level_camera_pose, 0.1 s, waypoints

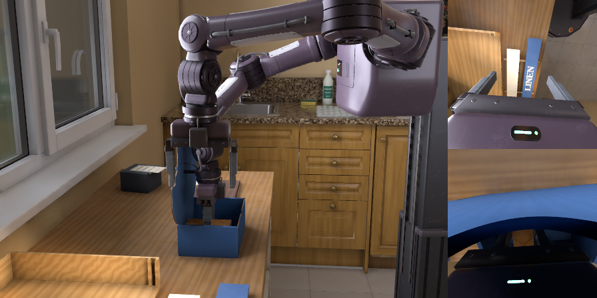R -45 528 1382, 0 100 0, 12 0 99, 45. L -46 303 1032, 0 100 0, 99 0 -11, 110. Base. Camera 588, 0 23 97, 100 1 0
R489632595500600500512500599045 L489576508500600500599500489110 B500500500

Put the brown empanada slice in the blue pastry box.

R489635595500600499511501599043 L489576508501600500599499489110
